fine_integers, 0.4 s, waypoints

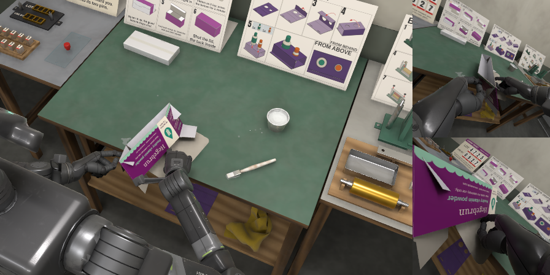R 434 -98 798, 19 16 -97, 89 38 23, 0, tips 32 78 95, 29 108 122, 5 40 64, -10 38 59, -22 37 54. L 324 21 857, 18 -87 -47, -97 -24 8, 0, tips 33 -78 94, 29 -109 122, 5 -40 64, -10 -38 58, -22 -37 55. Base. Camera -190 -486 1976, 54 24 -81, 42 -91 1
43371,-9773,79842,16665,25517,3609,0,3226,7798,9464,2872,10834,12188,539,4042,6417,-988,3751,5871,-2227,3710,5414,32421,2105,85733,17837,-13287,9981,0,3313,-7834,9411,2859,-10882,12158,543,-4018,6419,-1016,-3805,5839,-2229,-3739,5500,0,0,0

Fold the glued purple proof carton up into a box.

42783,-9512,78919,16562,25899,3010,0,3271,7806,9535,3072,8948,12585,539,4044,6410,-979,3790,5914,-2215,3712,5405,32454,1995,85812,17579,-13504,10097,0,3338,-7756,9391,3556,-11214,11982,544,-3955,6419,-1021,-3812,5832,-2182,-3750,5564,3,-1,0
